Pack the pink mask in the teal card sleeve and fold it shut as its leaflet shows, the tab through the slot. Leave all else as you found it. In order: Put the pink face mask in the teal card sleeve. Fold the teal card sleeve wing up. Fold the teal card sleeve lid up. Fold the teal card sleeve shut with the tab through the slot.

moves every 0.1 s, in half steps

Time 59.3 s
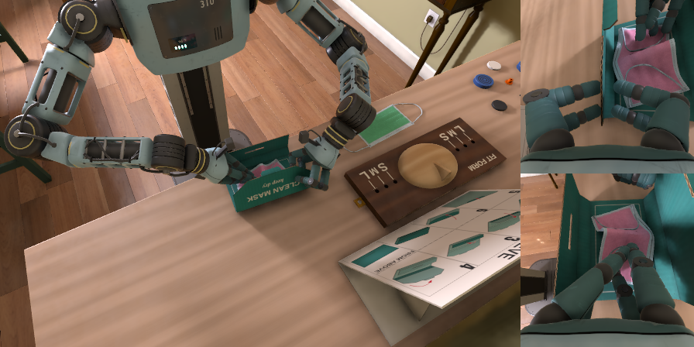C559 R491673356568570522532499405000t519523627i519534641m481510640r481490639e379639356 L525670346442568455466529589014t519516608i519486607m481484608r481514607e565645445

L537478513535500513500t500507501i500492502m500494501r500508502
Rm500504500 L548474516536500515500
Rm500502500 L550474516533500513500t500506501i500494501m500495501r500507501
R500518500500500502500m500501500 L550478516531500512500
R500518500r500502500 L539484512524500509500i500497501
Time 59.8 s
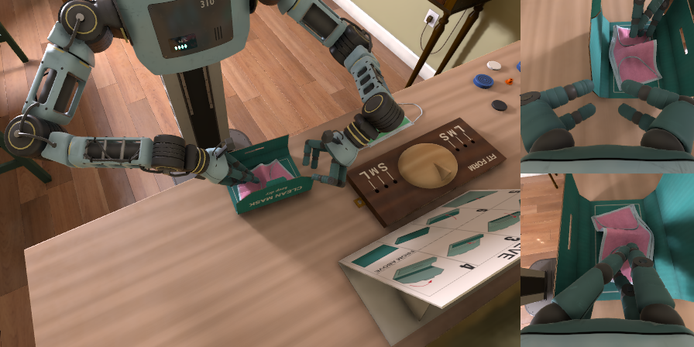C559 R491673356568570522532499405000t519523627i519534641m481511639r481491639e379639356 L534666349435570472464504593031t519524609i519477609m481476609r481523609e566641440

L524490507
Rr500503500
Rr500502500
L500500498502500500500
Rr500498500
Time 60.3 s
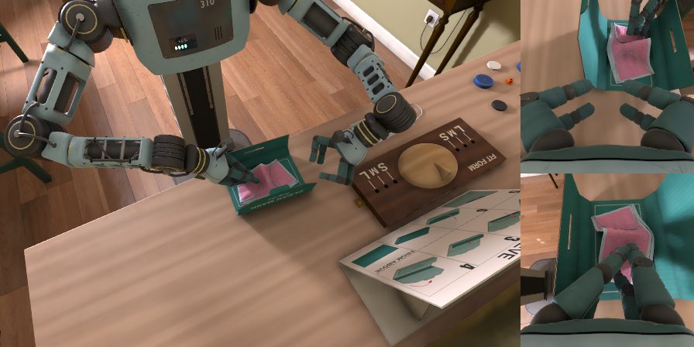C559 R491673356568570522532500405000t519523627i519534641m481511639r481492639e379639356 L537664350433570476464497593033t519525610i519475610m481475610r481525609e566639438

Rr500499500
R500516500 Lt500503502i500497502m500497502r500503503
R498508500r500498500 L500498492500496500500
R495494497r499500500 L502494481502494502500
R484474491500498502500r500499500 L503488465504488501500r500501501
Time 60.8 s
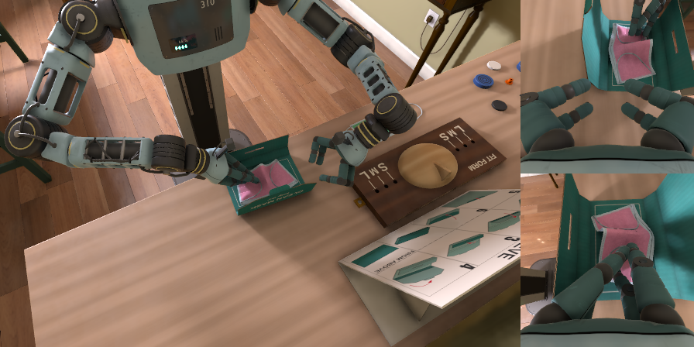C559 R491673355567571522532500405000t519523627i519534641m481511639r481491639e379638356 L537664349433571476462496593038t519527611i519473611m481473611r481527612e566639437

R470452486500496500500m500500501 L502480453506484501500
R449436480500494500500 L500474443508480500500
R432432478500492498500r500499500e450454506 L499472437508478500500
R420438488498488498500 L494476434510476500500
R417444505498486498500t500511492i500480499 L488482433510476500500
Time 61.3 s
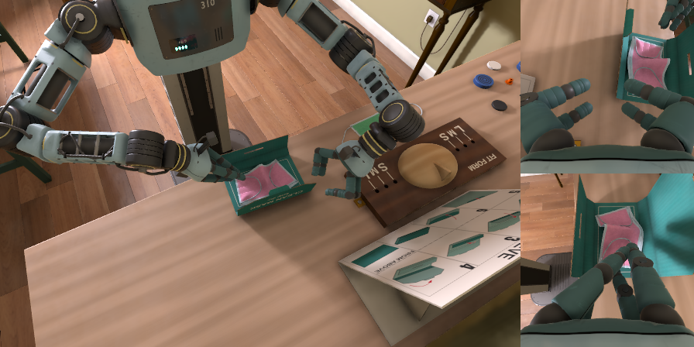C559 R481662352566571525536499407000t519523627i519534641m481511640r481490639e370631357 L537660337436571472451490586038t519527611i519473612m481473612r481528612e562635427

R425454534496482499500i500481498m500501500 L478490435510476500500
R437468558496482499500t500510493 L468496437510476500500
R462486584496486499500t500508494i500480497 L461502439510476500500
R490504596496490499500t500507495 L457506440512476499500
R517520599 L453508442510478500500
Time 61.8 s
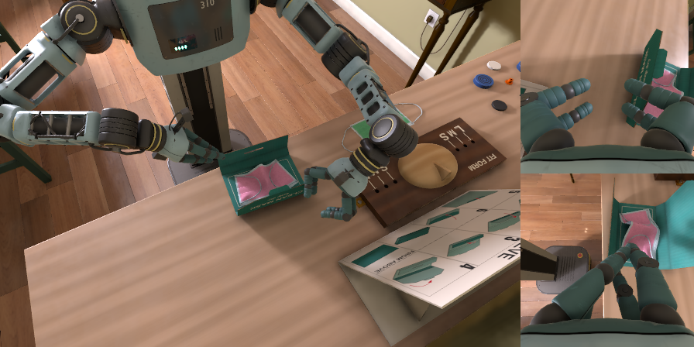C559 R470656363564571529545496411000t519524627i519534640m481512640r481490639e360625362 L531659323441574468437482576038t519527611i519473612m481473612r481528612e555631416

R538532592t500507494 L448510448510480500500
R558540580t500507493i500482499 L441514455508484500500
R571546567 L437516464508486500500
R577550553t500508491i500483499 L437518470506488501500
R576550541t500508492i500484500 L442516476506490499500e466492474
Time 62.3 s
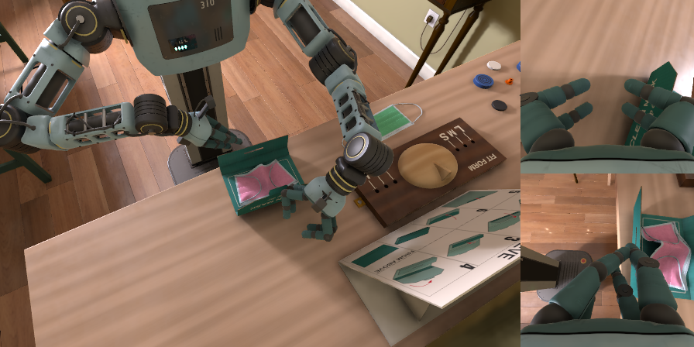C559 R481665379564571530546496411000t519523626i519533640m481512640r481490639e370635359 L519662313444576467429477567038t519527611i519473612m481473612r481528612e546629408

R562544530502502500500t500508492 L451514482504492499500
R547534519t500508492 L463510487
R527522511t500508492i500483499 L478506494502498500500
R513510505500500500500t500508492i500485499
hold
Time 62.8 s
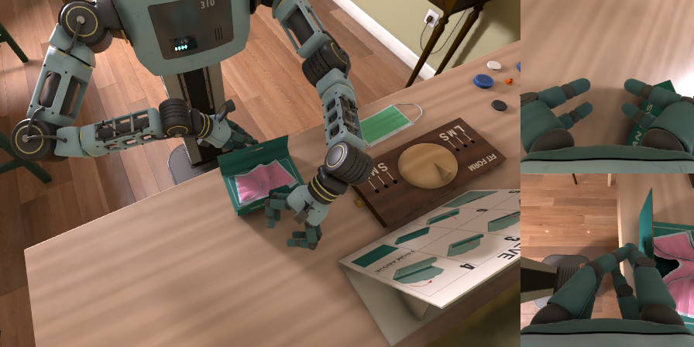C559 R490672382564571530545497411000t519521625i519531641m481512640r481490639e379642357 L512664310445577467427476564038t519527611i519473612m481473612r481528612e542628405

Ri500486498
Rt500508493i500488498
Ri500487498
Rt500507493i500489499
hold
R500500502t500507493 L499498504
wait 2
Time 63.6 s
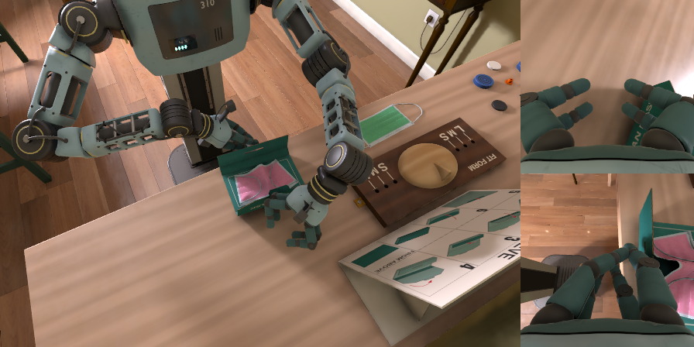C559 R490672382564571530546496411000t519521624i519530640m481512640r481490639e380642357 L512664310445577467427476564038t519527611i519473612m481473612r481528612e542628405

hold
R483502489509492504500 L488502523509502504500
R469504478518486508500t500507494 L478506539518504508500
R471506471526480509500i500489499e494484493 L473512555527506513500
R486506472531478510500 L474520561534510515500
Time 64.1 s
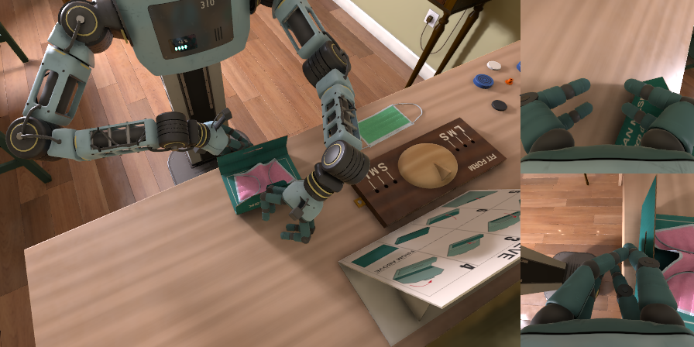C559 R486673379558570542552507415000t519521624i519530640m481512640r481490639e378640357 L509665317441577476430466562038t519527611i519473612m481473612r481528612e543629406

R501504475535482509500i500489498 L478526560537512519500
R507500476535488509500t500508495i500487498 L482528559538514523500
R508494480531498510500t500508494i500488499 L485528554538516525500
R506490482525504511500i500487499 L486524552536516525500
R507486484519508510500i500484499 L487518544532514524500
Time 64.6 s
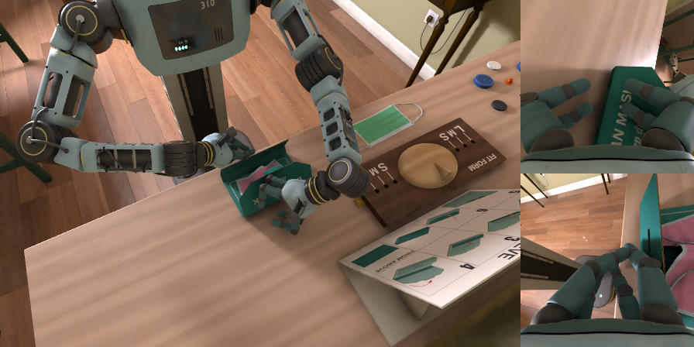C559 R487672375551562559555529422000t519521624i519530639m481512640r481490639e383641355 L505671328428569502444439556038t519527611i519473612m481473612r481528612e538630404

R507486484514510509500t500507493i500482499 L488512539527512521500e428448458
R507486486508512507500i500480498 L489508535520510516500e450466474
R506486489503512505500i500478498 L490506531e491500496
R506490489499512504500i500477497 L493502524507502503500e521524514
R506494491495512503500t500509492i500482498 L496500521502500500500e535532521
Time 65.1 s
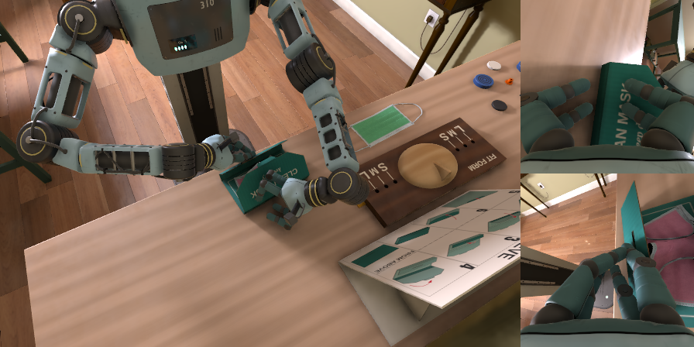C559 R489669372553562558547535419000t519519625i519527640m481512640r481490639e385640355 L503672333423562514452429551038t519527611i519473612m481473612r481527612e532626400

R505500493494510501500t500509491i500490500 L496502519496500499500e540536526
R503502495494508501500i500492500 L495502517489500496500
R501504496i500492501 L495502515485500495500
R501504496i500490500 L497500513482500494500
R502502498498502500500i500491499 L498500509485500495500
